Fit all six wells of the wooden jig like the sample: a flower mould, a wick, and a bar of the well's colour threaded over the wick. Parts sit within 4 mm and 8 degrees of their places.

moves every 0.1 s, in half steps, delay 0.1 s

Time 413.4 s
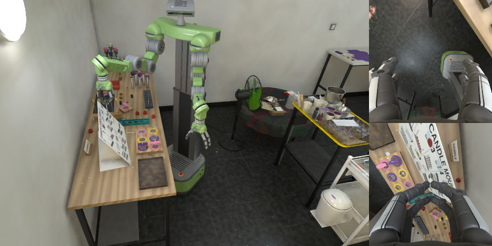C536 R386698571500600501400499509000t518493647i518508647m482507646r482493646e419658637 L527745539500600500420500560126t518574647i518426647m482426647r482574647e528699615

R570546478497496499500
R572548484500496500500
R574548488500496500500
R574548492
R572546498499496498500
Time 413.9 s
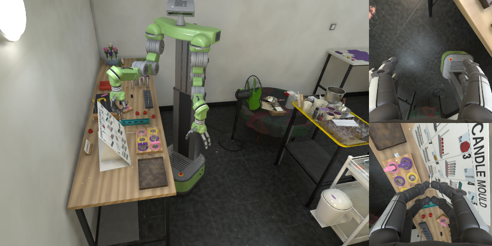C536 R406711566499600500400499506000t518493647i518508647m482507646r482493646e430668637 L527745539500600500420500560126t518574647i518426647m482426647r482574647e528699615

R573546502
R575548506500496500500
R574548513500496500500
R573546518
R571548524499496498500
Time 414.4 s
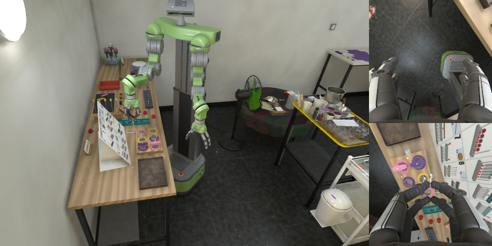C536 R426724568499600500400499502000t518493647i518508647m482507646r482493646e440678642 L527745539500600500420500560126t518574647i518426647m482426647r482574647e528699615

R570548529
R568548535502496499500
R563546538502496499500
R557544539
R551540540499498498500
